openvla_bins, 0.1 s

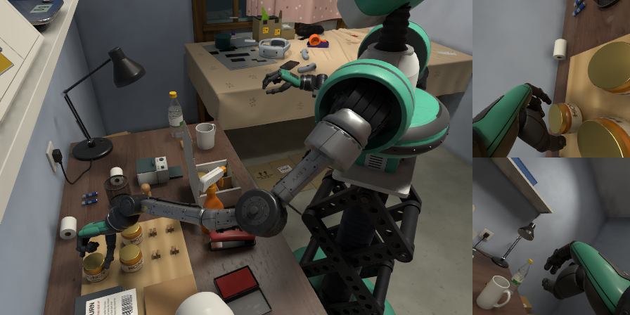R 128 -285 1348, -82 41 40, -56 -70 -44, 13, tips 15 33 124, 24 61 125, 7 61 125, -10 40 66, -22 39 59. L -387 275 890, -23 96 16, 92 27 -29, 45, tips 15 -5 124, 15 -88 125, 6 -43 74, -10 -40 66, -21 -39 59. Base. Camera 821, 0 -81 -58

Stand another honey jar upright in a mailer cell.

128 128 128 128 128 128 35 128 128 128 128 128 128 128 128 128 128 128 128 128 128 128 128 128 129 128 128 128 121 128 128 128 128 128 128 128 128 128 128 128 128 128 128 128 128 128 128
